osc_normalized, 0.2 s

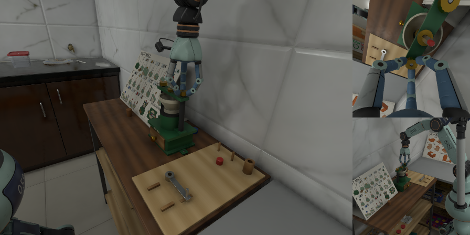R 512 -63 221, 0 3 -100, 100 -5 0, 22, tips 0 -19 146, 17 10 146, -16 9 146. Base. Camera 196 -485 394, 51 73 -45, 83 -55 4

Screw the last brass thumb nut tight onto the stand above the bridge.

[-0.004, 0.004, 0.004, 0.007, 0.023, -0.662, 0.90, 0.000, 0.000, 0.000, 0.000, 0.000, 0.000, 0.000, 0.000, 0.000, 0.000, 0.000, 0.000]
